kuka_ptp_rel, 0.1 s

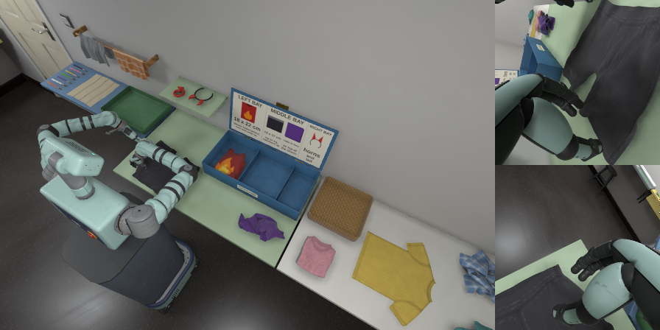R joints 78 13 -73 91 102 -70 0, 330 158 135, 2 -8 -100, -30 95 -8, 44, tips 13 11 104, 18 67 105, 3 67 105. L joints 40 78 -45 101 128 -58 -71, 469 298 134, 37 -3 -93, 9 100 1, 43, tips 12 -12 104, 18 -67 105, 3 -67 106. Torso joints 285. Base. Camera -83 -767 1385, 48 28 -83, 51 -86 1

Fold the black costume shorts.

R: PTP_REL {A1 0.97, A2 0.28, A3 -0.07, A4 0.74, A5 -0.03, A6 0.06, A7 0.86}
R: GRIP(43.9)
L: PTP_REL {A1 -0.86, A2 0.32, A3 1.97, A4 0.79, A5 -0.24, A6 -0.67, A7 0.84}
L: GRIP(43.2)
SET_torso({t1 -9.7})
